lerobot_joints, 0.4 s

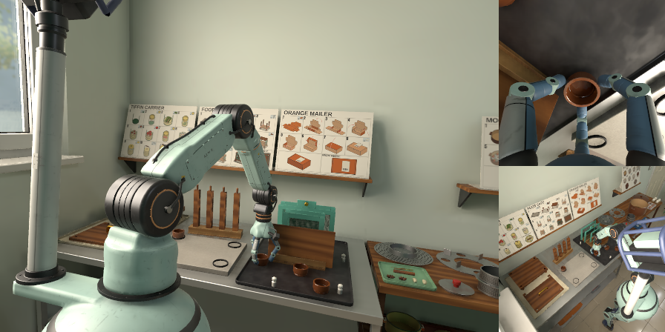R joints 14 50 90 2 35 -121, 526 -141 28, -1 0 -100, -26 97 0, 57, tips 0 -37 146, 31 18 146, -31 18 146. Torso joints 307. Base. Camera -548 -367 533, 96 26 -14, 27 -96 5
{"j1.pos": 14.4, "j2.pos": 49.7, "j3.pos": 89.9, "j4.pos": 2.0, "j5.pos": 35.5, "j6.pos": -121.0, "grip.pos": 40, "thumb_x.pos": 0.0, "thumb_y.pos": -36.7, "thumb_z.pos": 146.1, "index_x.pos": 31.1, "index_y.pos": 18.1, "index_z.pos": 146.1, "middle_x.pos": -31.2, "middle_y.pos": 18.1, "middle_z.pos": 145.9, "t1.pos": 307.4, "forward.pos": 0.0, "left.pos": 0.0, "turn_left.pos": 0.0}

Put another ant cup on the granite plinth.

{"j1.pos": 14.4, "j2.pos": 49.7, "j3.pos": 90.0, "j4.pos": 2.0, "j5.pos": 35.2, "j6.pos": -121.0, "grip.pos": 33, "thumb_x.pos": 0.0, "thumb_y.pos": -31.4, "thumb_z.pos": 146.4, "index_x.pos": 28.1, "index_y.pos": 16.1, "index_z.pos": 146.6, "middle_x.pos": -26.1, "middle_y.pos": 15.5, "middle_z.pos": 146.4, "t1.pos": 307.5, "forward.pos": 0.0, "left.pos": 0.0, "turn_left.pos": 0.0}
